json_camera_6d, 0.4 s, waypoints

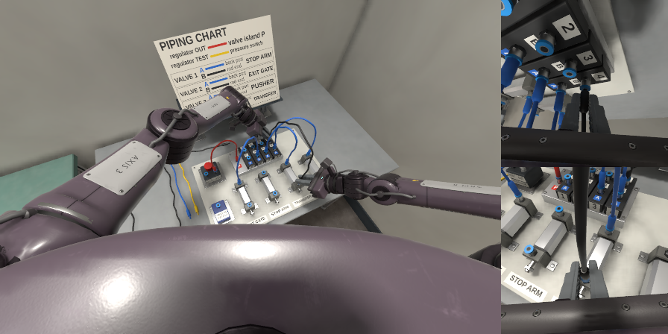R 195 49 704, -57 -3 82, 58 -72 38, 11. L 81 -135 797, 64 42 64, 10 -87 48, 11. Base. Head 0 62. Camera 1565, 0 -47 -88
{"right": {"position": [0.195, 0.049, 0.704], "rotation": [-0.580, -0.690, -0.433, 0.578, -0.723, 0.379], "gripper": 0.011}, "left": {"position": [0.081, -0.135, 0.797], "rotation": [-0.759, 0.242, 0.605, 0.100, -0.874, 0.475], "gripper": 0.011}, "base": [0.000, 0.000, 0.000], "head": [0.001, 1.081]}

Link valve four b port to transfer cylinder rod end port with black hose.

{"right": {"position": [0.196, 0.054, 0.712], "rotation": [-0.584, -0.692, -0.424, 0.577, -0.721, 0.383], "gripper": 0.000}, "left": {"position": [0.081, -0.127, 0.810], "rotation": [-0.767, 0.241, 0.595, 0.096, -0.874, 0.477], "gripper": 0.000}, "base": [0.000, 0.000, 0.000], "head": [-0.001, 1.082]}
